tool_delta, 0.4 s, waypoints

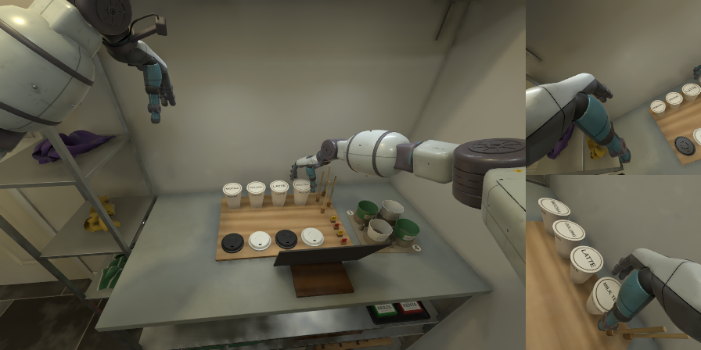R 193 608 787, 0 100 0, -60 0 80, 104, tips 22 -4 154, 34 120 155, 9 120 154. L -277 184 575, 0 100 0, 12 0 -99, 119, tips 22 14 152, 30 -130 154, 6 -130 154. Base. Camera 747, 0 58 81, 100 0 0

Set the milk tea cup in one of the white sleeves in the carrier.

R499500521500499500462t500515499i500484499m500486500 L500500501 B500500500
